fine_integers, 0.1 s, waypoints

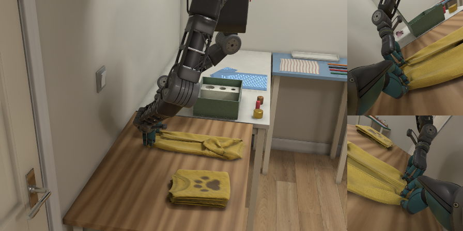R 275 -67 16, 3 10 -99, 25 96 10, 0, tips 20 47 120, 29 57 125, 4 55 124, -13 53 122. L 276 59 16, 0 -10 -100, -13 99 -10, 0, tips 15 -47 121, 24 -56 125, 4 -56 124, -12 -51 122. Base. Camera -72 1683 965, 14 -89 -44, -99 -16 2
27500,-6722,1616,3938,30944,1558,0,1969,4733,12036,2862,5702,12522,352,5545,12429,-1288,5333,12185,27580,5875,1597,2040,-31252,1506,0,1496,-4685,12090,2383,-5618,12520,370,-5555,12428,-1244,-5083,12171,0,0,0

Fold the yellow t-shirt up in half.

27304,-6841,1336,3932,31003,1311,21,2059,7288,10539,2003,3878,11583,445,4592,11958,-1288,5188,12185,27567,6002,1284,2017,-31252,1424,0,2018,-7369,10534,1929,-3442,11490,449,-4604,12005,-1245,-5184,12169,0,-2,-8
